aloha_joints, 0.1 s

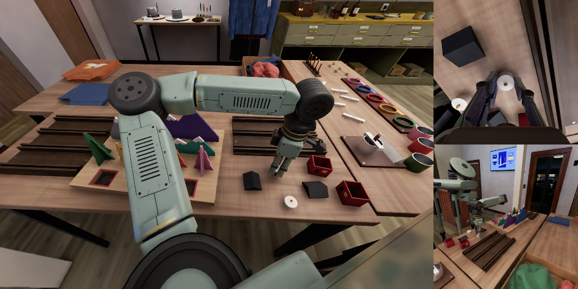R joints -6 109 79 122 68 89 18, 428 -333 883, 1 0 -100, 70 -72 0, 33. Torso joints 579. Base. Camera 229 -31 1309, 63 -27 -73, -39 -92 0
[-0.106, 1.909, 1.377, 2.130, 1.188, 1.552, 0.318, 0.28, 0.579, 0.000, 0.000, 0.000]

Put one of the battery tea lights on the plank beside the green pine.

[-0.113, 1.935, 1.326, 2.103, 1.140, 1.588, 0.332, 0.24, 0.579, 0.000, 0.000, 0.000]
